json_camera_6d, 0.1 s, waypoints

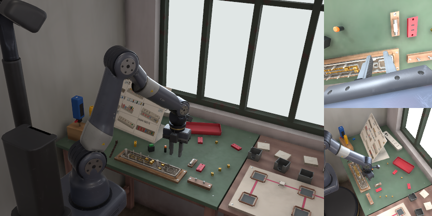R 59 194 1420, -3 90 44, 92 20 -33, 28. Base. Camera 882, 3 -89 -45
{"arm": {"position": [0.059, 0.194, 1.420], "rotation": [0.382, -0.399, 0.834, 0.924, 0.198, -0.328], "gripper": 0.028}, "base": [0.000, 0.000, 0.000]}

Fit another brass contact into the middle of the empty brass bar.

{"arm": {"position": [0.137, 0.206, 1.416], "rotation": [0.301, -0.417, 0.858, 0.953, 0.159, -0.257], "gripper": 0.029}, "base": [0.000, 0.000, 0.000]}
